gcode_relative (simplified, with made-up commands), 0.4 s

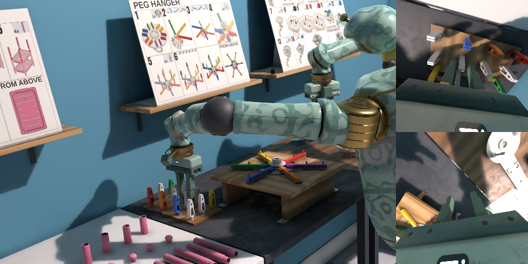R 469 -213 189, 1 -1 -100, -54 -84 0, 40. L 615 331 60, -1 -1 -100, 100 -1 -1, 28. Base. Camera -442 1325 610, 68 -69 -24, -72 -69 -9

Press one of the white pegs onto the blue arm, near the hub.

T2 G91 G1 X-0.9 Y1.5 Z-24.3 A0.6 B-0.1 C-0.5 S27.9
